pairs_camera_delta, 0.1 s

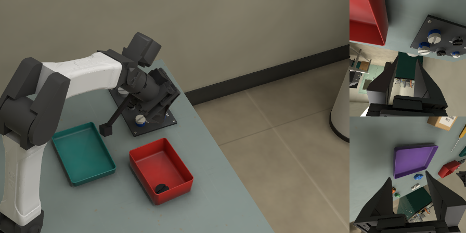R -10 436 994, -4 10 99, -64 -76 5, 75. L -46 -3 1404, 49 31 81, -48 -68 55, 39. Camera 1120, 6 -67 -74

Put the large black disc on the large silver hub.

L: position x=+3 y=+25 z=-24 rotation rx=-1.2 ry=+1.5 rz=+1.7
